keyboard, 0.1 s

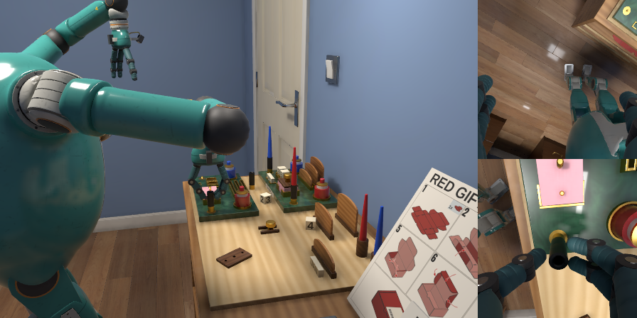R -91 419 997, 0 100 0, 99 0 15, 22, tips 0 -20 145, 12 18 146, -12 19 146. L -392 123 1352, 0 100 -1, 62 -1 -78, 126, tips 0 75 145, 12 -74 147, -12 -74 147. Base. Camera 507, -1 31 95, 100 3 0

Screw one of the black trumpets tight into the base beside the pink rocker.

R> d1 q11 z2
